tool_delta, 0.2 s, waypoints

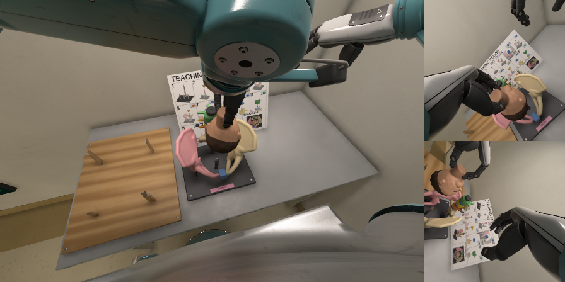R 223 194 331, -1 94 33, -87 -18 47, 46, tips 15 16 124, 24 77 125, 6 78 125. L 26 228 226, 0 100 -1, 14 -1 -99, 25, tips 16 -26 124, 24 -66 125, 6 -65 125. Base. Head -15 55. Camera 576, 0 82 57, 100 0 0

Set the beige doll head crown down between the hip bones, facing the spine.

R500500500t500500500i500500500m500500500 L504493523500500480485t502482495i498512496m500507497 B500500500
